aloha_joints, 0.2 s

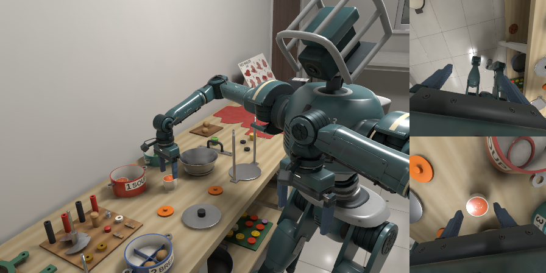R joints 82 97 -96 108 -94 76 3, 320 -499 873, -1 0 -100, 16 -99 0, 70. L joints 103 49 -79 130 -69 100 -97, 314 161 1061, 0 0 -100, 0 -100 0, 110. Torso joints 379. Base. Camera 808 560 1526, -49 -78 -40, -83 55 -5
[1.804, 0.859, -1.378, 2.265, -1.212, 1.750, -1.687, 1.00, 1.424, 1.691, -1.676, 1.893, -1.637, 1.333, 0.053, 0.63, 0.379, 0.000, 0.000, 0.000]

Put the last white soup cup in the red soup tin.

[1.804, 0.859, -1.378, 2.264, -1.212, 1.750, -1.687, 1.00, 1.391, 1.674, -1.704, 1.878, -1.651, 1.273, 0.058, 0.63, 0.379, 0.000, 0.000, 0.000]
